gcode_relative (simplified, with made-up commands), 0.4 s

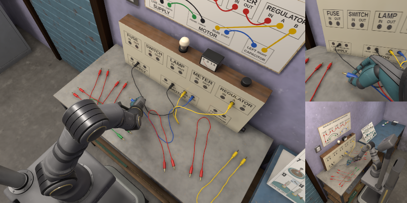R 486 76 867, 12 64 -76, 99 -16 2, 3, tips 13 28 104, 14 50 104, 5 38 53. Base. Camera 144 -317 1739, 39 32 -86, 63 -78 0

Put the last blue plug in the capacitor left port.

G91 G1 X5.0 Y-95.1 Z5.9 A-2.7 B-2.1 C-18.0 S0.0
M100 (thumb) 0.8 0.3 -0.4
M100 (index) 0.1 -0.3 0.0
